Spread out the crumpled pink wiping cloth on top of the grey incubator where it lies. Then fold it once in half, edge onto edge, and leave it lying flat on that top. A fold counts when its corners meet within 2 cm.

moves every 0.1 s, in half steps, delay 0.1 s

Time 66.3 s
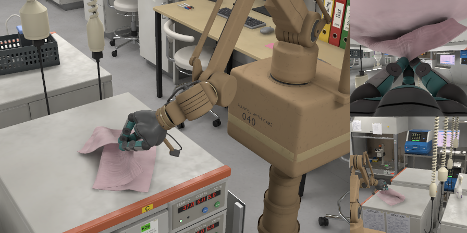C529 R463676525418557508464459416000t500489620i510506620m496503617e555583588

hold
R500500502
hold
hold
hold
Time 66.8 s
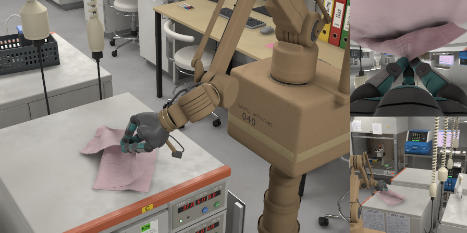C529 R464676525418557508464459416000t500489620i510506620m496503617e555583588

R500498500
hold
R500500500
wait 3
R508510499499500494500
R516520496499498490500
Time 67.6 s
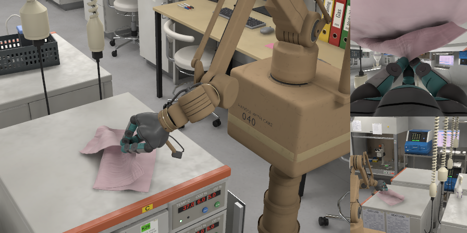C529 R464676525418557508464459416000t500489620i510506620m496503617e555583588

R519522493498498488500
R520520495498500488500
R520522495498500486500
R518524495498500486500
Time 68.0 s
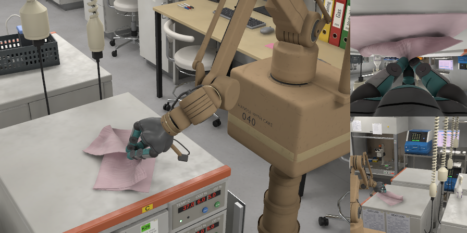C529 R467681524423564507461462416000t500489620i510506620m496503617e555584587

R516524496498500486500
R514524496498500488500
R512524496
R510522499
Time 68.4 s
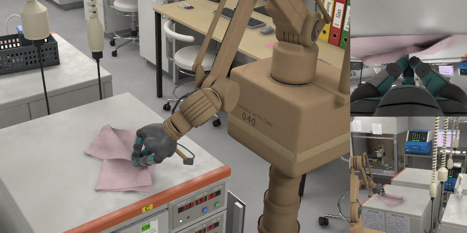C529 R471687523429571506457464417000t500489620i510506620m496502617e555586586

R506514499
hold
hold
hold
hold
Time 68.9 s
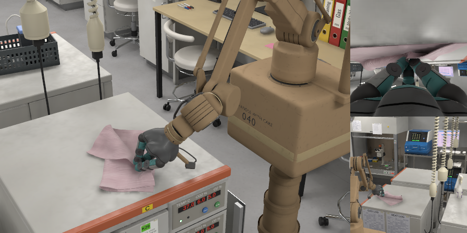C529 R472689523430571506457464417000t500489620i510506620m496503617e555587585

hold
Rt500525477i472484467m521488474
Rt500512489i485491484m508496490
Rt500495497i503502496m489506501
Rt500481501i515509500m479512503
Rt500479501i521512501m477513503
Rt500483501i517510501m484509503
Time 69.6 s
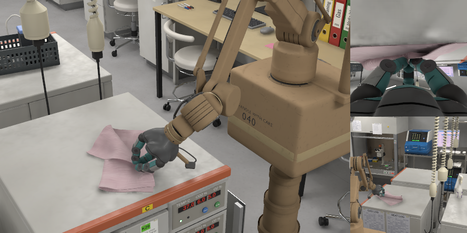C529 R472689523430571506457464417008t500484618i513507618m489506617e555587585

Rt500493500i508505500
Rt500499500i502501500
Ri499500500
hold
hold
